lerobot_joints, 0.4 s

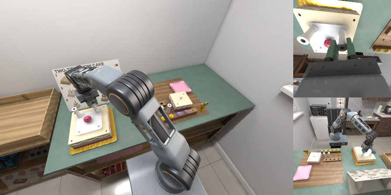R joints -35 33 79 0 68 20, 491 301 187, 0 1 -100, 26 -97 -1, 25. Torso joints 457. Base. Camera 14 141 682, 63 -21 -75, -32 -95 0
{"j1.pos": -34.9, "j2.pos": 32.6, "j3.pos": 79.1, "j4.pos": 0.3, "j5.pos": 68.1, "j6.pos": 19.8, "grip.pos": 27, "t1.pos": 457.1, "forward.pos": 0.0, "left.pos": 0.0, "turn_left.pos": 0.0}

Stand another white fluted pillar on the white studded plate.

{"j1.pos": -35.0, "j2.pos": 33.1, "j3.pos": 80.3, "j4.pos": -0.2, "j5.pos": 66.1, "j6.pos": 20.7, "grip.pos": 22, "t1.pos": 457.1, "forward.pos": 0.0, "left.pos": 0.0, "turn_left.pos": 0.0}
